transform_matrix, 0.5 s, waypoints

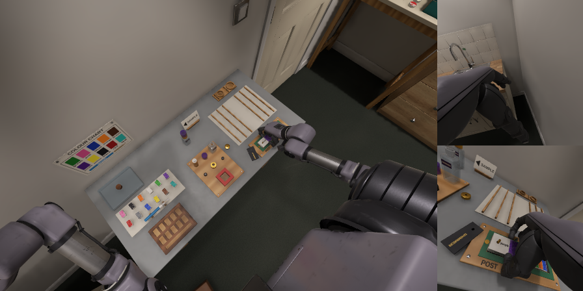R 298 -462 22, 1 12 -99, 98 -18 -1, 19, tips 15 23 108, 23 68 110, 5 45 63, -12 43 56, -28 40 51. L 509 394 335, 40 14 -91, 12 -99 -10, 96, tips 15 12 123, 26 -105 124, 5 -106 125, -16 -106 122, -40 -102 103. Base. Camera 200 -40 887, 26 -26 -93, -71 -71 0
right matrix: 0.178 0.984 0.010 0.298 0.977 -0.178 0.116 -0.462 0.116 -0.011 -0.993 0.022; gripper: 0.019; thumb: 0.015 0.023 0.108; index: 0.023 0.068 0.110; middle: 0.005 0.045 0.063; ring: -0.012 0.043 0.056; little: -0.028 0.040 0.051
left matrix: 0.910 0.124 0.397 0.509 0.073 -0.988 0.139 0.394 0.409 -0.097 -0.907 0.335; gripper: 0.096; thumb: 0.015 0.012 0.123; index: 0.026 -0.105 0.124; middle: 0.005 -0.106 0.125; ring: -0.016 -0.106 0.122; little: -0.040 -0.102 0.103
base: 0.000 0.000 0.000

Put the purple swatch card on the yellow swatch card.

right matrix: 0.179 0.984 0.009 0.298 0.977 -0.178 0.116 -0.462 0.116 -0.012 -0.993 0.020; gripper: 0.029; thumb: 0.015 0.017 0.108; index: 0.024 0.078 0.110; middle: 0.005 0.044 0.069; ring: -0.012 0.040 0.061; little: -0.027 0.038 0.056
left matrix: 0.910 0.124 0.397 0.509 0.073 -0.988 0.139 0.394 0.409 -0.098 -0.907 0.335
base: 0.000 -0.001 0.001
